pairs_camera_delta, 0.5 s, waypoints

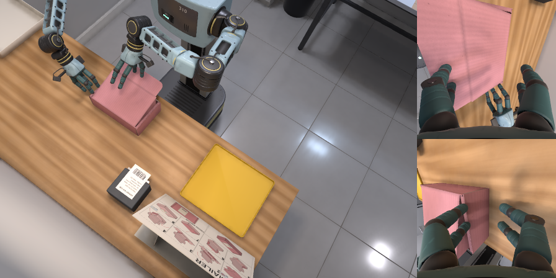R -502 -220 1293, 41 64 65, -72 -22 66, 52, tips 18 -39 131, 19 29 131, -19 29 131, -19 -38 130. L -319 -243 1207, -35 68 64, -45 48 -75, 112, tips 19 66 132, 19 -67 131, -19 -66 131, -19 66 131. Base. Camera 1215, 10 -38 -92

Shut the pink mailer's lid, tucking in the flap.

R: position x=+0 y=+3 z=+7 rotation rx=+1.0 ry=-1.1 rz=+0.6 grip=-17 thumb thumb_x=+0 thumb_y=+6 thumb_z=+0 index index_x=+0 index_y=+1 index_z=+0 middle middle_x=+0 middle_y=+1 middle_z=+0 ring ring_x=+0 ring_y=+8 ring_z=+0 | L: position x=+3 y=+6 z=+38 rotation rx=+0.5 ry=+0.3 rz=-0.1 thumb thumb_x=+0 thumb_y=+0 thumb_z=+0 index index_x=+0 index_y=+1 index_z=+1 middle middle_x=+0 middle_y=-2 middle_z=-1 | base forward=+0 left=+0 turn_left=+0.0
